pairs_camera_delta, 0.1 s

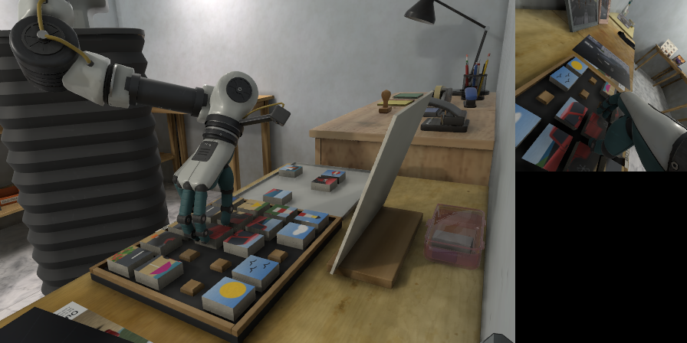R -72 88 586, 6 95 30, -53 28 -80, 48, tips 15 16 124, 24 79 125, 6 79 126, -10 43 56, -22 42 51. Base. Camera 292, -5 -95 -29

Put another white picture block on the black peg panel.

position x=+0 y=-7 z=-1 grip=+4 thumb thumb_x=+0 thumb_y=-5 thumb_z=+0 index index_x=+0 index_y=+0 index_z=+0 middle middle_x=+0 middle_y=+0 middle_z=+0 ring ring_x=+0 ring_y=+0 ring_z=+0 little little_x=+1 little_y=-1 little_z=+1 | base forward=+0 left=+0 turn_left=+0.0
